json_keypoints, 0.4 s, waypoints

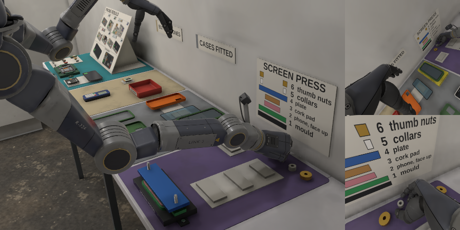R 745 -152 22, 45 55 -71, 77 -64 0, 20, tips 15 22 124, 15 71 125, 6 43 74, -10 40 66, -21 39 59. L 556 252 312, 0 -1 -100, -95 31 0, 96, tips 15 12 123, 21 -106 124, 4 -106 125, -13 -107 122, -28 -104 102. Base. Camera 107 -877 610, 36 82 -44, 89 -44 -9
{"right": {"points": [691.5, -217.4, 106.7, 730.0, -139.3, 21.8, 760.7, -164.6, 21.7], "thumb": [15.3, 22.3, 124.2], "index": [15.3, 70.8, 125.5], "middle": [6.3, 43.3, 74.3], "ring": [-9.7, 39.8, 66.2], "little": [-21.3, 38.9, 59.4]}, "left": {"points": [555.6, 252.6, 432.0, 500.6, 269.8, 311.8, 610.8, 233.6, 312.2], "thumb": [15.0, 12.0, 123.1], "index": [21.1, -105.6, 124.2], "middle": [4.0, -106.2, 125.3], "ring": [-12.6, -106.9, 121.5], "little": [-28.2, -104.4, 102.2]}, "base": [0.0, 0.0, 0.000]}

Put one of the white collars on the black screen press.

{"right": {"points": [692.2, -215.9, 98.4, 730.9, -137.9, 13.5, 761.5, -163.2, 13.5], "thumb": [15.0, 21.8, 124.4], "index": [15.3, 70.1, 125.5], "middle": [6.3, 43.5, 73.4], "ring": [-9.7, 40.1, 65.4], "little": [-20.9, 39.0, 59.8]}, "left": {"points": [555.2, 252.5, 432.1, 500.3, 269.9, 311.8, 610.5, 233.6, 312.3]}}
